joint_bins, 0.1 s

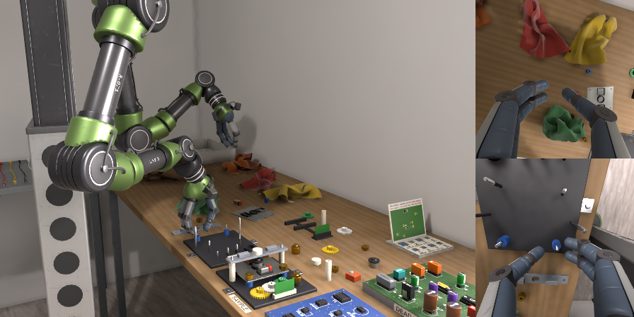R joints -45 -37 127 -18 -58 -150, 237 -101 847, -5 -3 -100, -94 -34 6, 31, tips 0 -25 146, 12 23 147, -12 23 147. L joints 22 -2 126 45 -106 99, 467 289 1005, 27 5 -96, 29 -96 3, 20, tips 0 20 146, 12 -18 147, -12 -18 147. Torso joints 690. Base. Camera -59 -1327 1330, 31 92 -22, 95 -32 -2

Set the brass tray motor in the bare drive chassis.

142 131 132 133 123 119 69 128 128 128 128 128 128 128 128 128 128 128 128 128 128 128 41 128 128 128 128 128 128 128 128 128 128 128 128 128
